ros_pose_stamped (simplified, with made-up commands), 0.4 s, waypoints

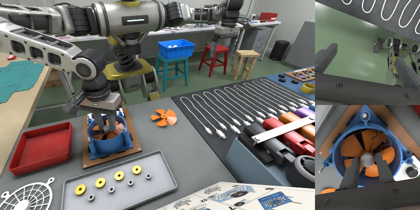R 399 -237 869, 0 0 -100, -66 -75 0, 31. L 266 381 972, 0 0 -100, 0 -100 0, 110. Base. Camera 789 -259 1223, -70 38 -60, 47 88 0
right_pose: {position: {x: 0.3990, y: -0.2365, z: 0.8694}, orientation: {x: 0.935, y: -0.354, z: -0.001, w: 0.001}}
right_gripper: {position: 0.0308}
left_pose: {position: {x: 0.2661, y: 0.3813, z: 0.9722}, orientation: {x: 1.000, y: 0.001, z: 0.001, w: 0.000}}
left_gripper: {position: 0.1100}
base: {forward: 0.0000, left: 0.0000, turn_left: 0.000}

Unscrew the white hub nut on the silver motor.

right_pose: {position: {x: 0.3991, y: -0.2364, z: 0.8695}, orientation: {x: 0.658, y: -0.753, z: 0.000, w: 0.002}}
left_pose: {position: {x: 0.2663, y: 0.3809, z: 0.9722}, orientation: {x: 1.000, y: 0.000, z: 0.001, w: 0.000}}
base: {forward: -0.0002, left: 0.0000, turn_left: 0.000}
